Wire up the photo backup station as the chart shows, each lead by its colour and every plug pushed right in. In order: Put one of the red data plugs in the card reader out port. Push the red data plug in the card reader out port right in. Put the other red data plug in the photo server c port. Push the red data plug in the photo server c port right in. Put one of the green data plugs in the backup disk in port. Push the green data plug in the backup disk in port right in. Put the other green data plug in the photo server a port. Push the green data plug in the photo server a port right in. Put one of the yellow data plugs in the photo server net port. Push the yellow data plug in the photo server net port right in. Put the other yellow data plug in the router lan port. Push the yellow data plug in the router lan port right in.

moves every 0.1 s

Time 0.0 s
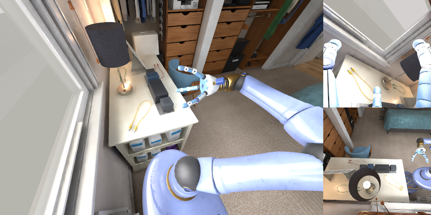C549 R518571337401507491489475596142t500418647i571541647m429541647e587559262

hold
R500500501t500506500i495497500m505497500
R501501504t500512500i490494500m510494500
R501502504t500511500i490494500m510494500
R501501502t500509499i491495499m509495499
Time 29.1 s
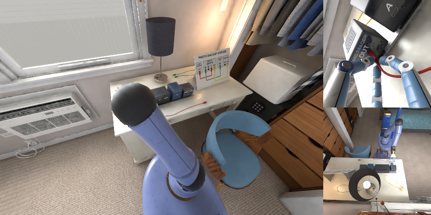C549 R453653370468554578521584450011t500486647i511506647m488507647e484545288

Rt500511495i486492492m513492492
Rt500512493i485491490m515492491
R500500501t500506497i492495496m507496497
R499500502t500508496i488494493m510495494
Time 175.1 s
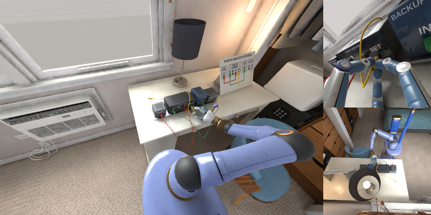C549 R559651380429505570535589529003t500487644i503502642m490507644e602586283

Rt499514492
R499499503t498514492m516485487
R499499503t498514492e501502499
R499500503t498514492
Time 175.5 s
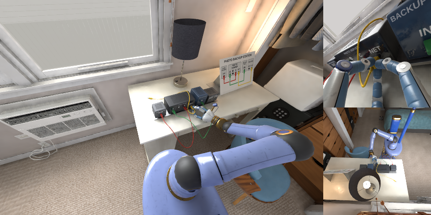C549 R558651381429505570535589529003t500487644i503502642m490507644e603586283

R499500502t498514492
R499500502t498514492
R499500502t498514492
R499500503t498514492
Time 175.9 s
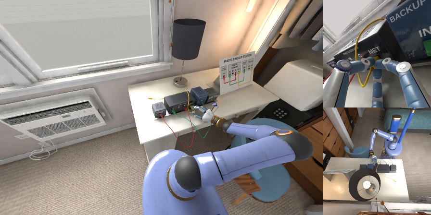C549 R558651382429505570535589529003t500487644i503502641m490507644e603587283

Rt498514492
Rt498514492
Rt498514492i497497498
Rt498514492
Rt498514492
R498500502t500512494i490495493m515490490
R498500504
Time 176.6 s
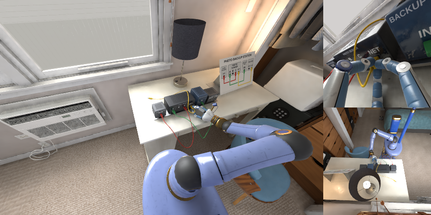C549 R558651382429505570535589529003t500487644i503502641m490507644e603587284

R497500505
R497500505
hold
hold
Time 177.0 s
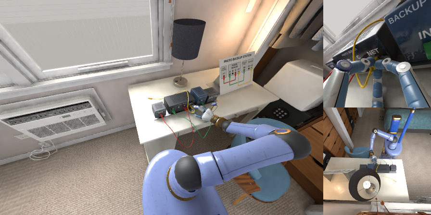C549 R558651383429505570535589529003t500487644i503502641m490507644e602587285

R497500503
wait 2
R498500501t500519488i483490485m524484481
R499500500t500518489i483490486m522486483
R499499500t500506497i494497496m508495495
R499498499500500499500t500499500i501500500m499500500
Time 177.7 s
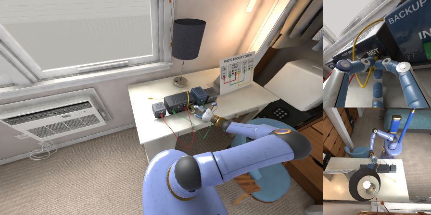C549 R558651383429505570535589529003t500487644i502502641m490508644e603587284

R501498494501499496500t500498500i501501500m498500500
R503498488503499493500t500498500i502501500m498500500
R504498488504499488500t500498500i502501500
R502499491505498485500m499500500
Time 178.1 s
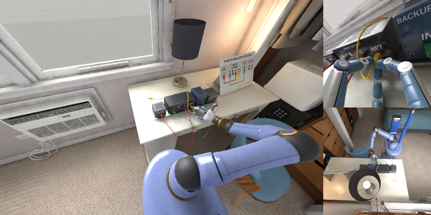C549 R559651379429512570547582533008t500485644i505503641m488509644e602583281

R500499496505497484500t500498501i508504503m497501501
R500499499505498483500t500497502i510505505m496501502
R499498500505498483500t500497502i510505505m496501502
R498498499505498483500t500497501i507504503m497501501
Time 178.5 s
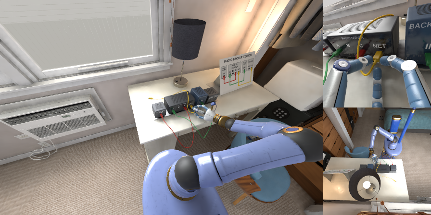C549 R559651378431523569564565541020t500482646i514508646m484510646e599576280

R498498499506498483500
R498498499506498483500
R499498500505497483500m499500500
R498499500505497483500
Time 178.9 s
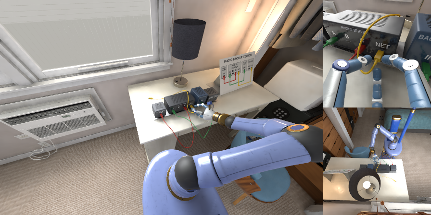C549 R558650378437534569576543548024t500480646i517510646m483510646e595570278

R498499500505498483500
R498498499505498483500e495491491
R499498499505498483500
R499499499506498483500
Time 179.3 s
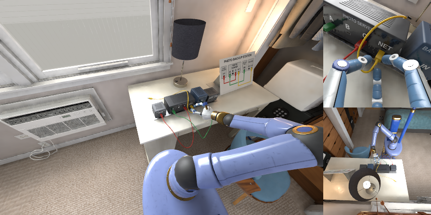C549 R558650378443543571582522553024t500480646i517510646m483510646e593567275

R498499499506498483500
R498498500505498483500
R498499500505498484500
R498499499506498484500
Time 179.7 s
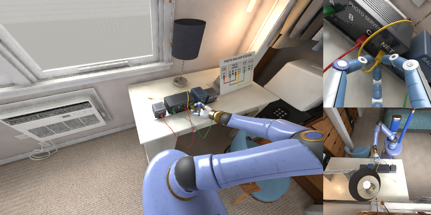C549 R557650378454550573583493556024t500480646i517510646m483510646e592565271

R498499499506498483500
R497499500505498483500
R497500500505498484500
R497500499505498484500
